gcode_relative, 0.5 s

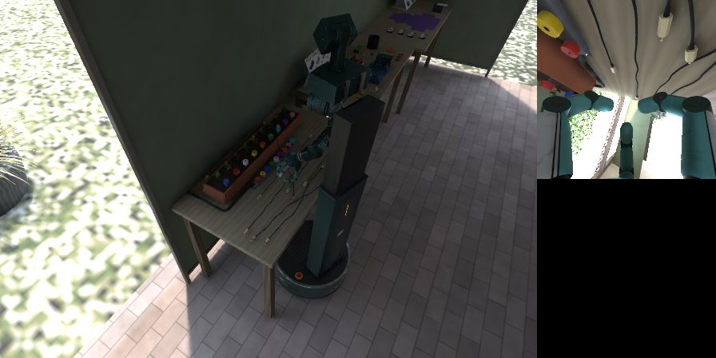R 163 156 942, 5 73 -68, -98 16 10, 37, tips 0 -28 135, 22 13 134, -23 13 134. Base. Camera -680 911 2154, 53 -43 -73, -63 -77 -1

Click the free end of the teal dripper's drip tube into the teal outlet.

G91 G1 X-34.7 Y-22.4 Z-38.9 A-21.0 B-3.9 C22.4 S35.3
M100 (thumb) 0.0 -3.7 4.3
M100 (index) 7.3 4.3 5.8
M100 (middle) -8.9 4.5 6.5
